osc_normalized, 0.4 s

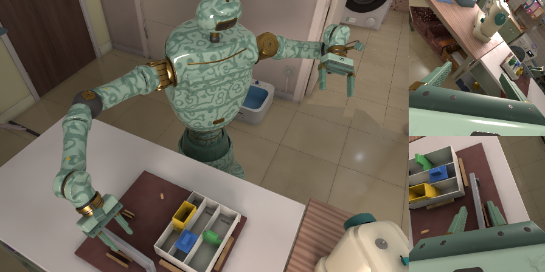R 614 -539 114, 48 30 -82, 54 -84 0, 47. L 483 289 263, 73 -44 -53, -29 -89 35, 110. Base. Camera 1062 -475 921, -63 28 -72, 42 91 -2

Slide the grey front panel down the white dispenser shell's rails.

[0.051, 0.030, -0.154, 0.000, 0.000, 0.000, 0.31, 0.000, 0.000, 0.000, 0.000, 0.000, 0.000, -1.00, 0.000, 0.000, 0.000]
